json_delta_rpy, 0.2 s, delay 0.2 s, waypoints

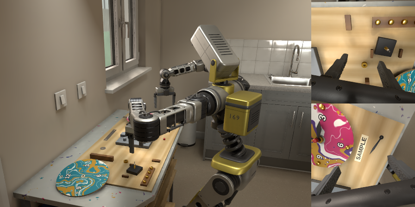R 500 -138 138, -1 0 -100, -56 -83 0, 110. L 283 341 96, 0 0 -100, -21 98 0, 70. Base. Camera -477 1103 651, 62 -73 -30, -76 -65 1

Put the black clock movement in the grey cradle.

{"right": {"position": {"x": -0.2, "y": 0.3, "z": -0.4}}, "left": {"position": {"x": -24.6, "y": 34.2, "z": -20.3}, "rotation": {"roll": 0.0, "pitch": -0.1, "yaw": 1.5}, "grip": 0.62}, "base": {"forward": 0.2, "left": 0.1, "turn_left": 0.0}}
